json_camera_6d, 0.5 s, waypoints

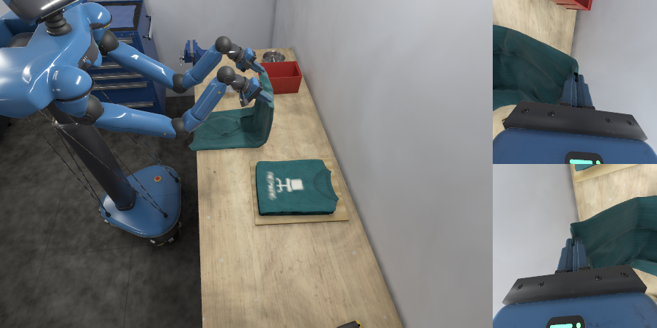R 93 -279 1207, 77 30 57, -63 51 59, 4. L 72 -454 1335, 77 30 57, 63 -51 -59, 5. Base. Camera 1991, 3 -58 -81
{"right": {"position": [0.093, -0.279, 1.207], "rotation": [0.115, 0.810, -0.574, -0.632, 0.506, 0.587], "gripper": 0.004}, "left": {"position": [0.072, -0.454, 1.335], "rotation": [-0.113, -0.811, 0.575, 0.630, -0.505, -0.589], "gripper": 0.005}, "base": [0.000, 0.000, 0.000]}

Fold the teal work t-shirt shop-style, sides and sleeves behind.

{"right": {"position": [0.054, -0.276, 1.203], "rotation": [0.115, 0.808, -0.579, -0.626, 0.511, 0.589], "gripper": 0.000}, "left": {"position": [0.034, -0.451, 1.331], "rotation": [-0.113, -0.811, 0.575, 0.631, -0.505, -0.589], "gripper": 0.000}, "base": [0.001, 0.000, 0.000]}
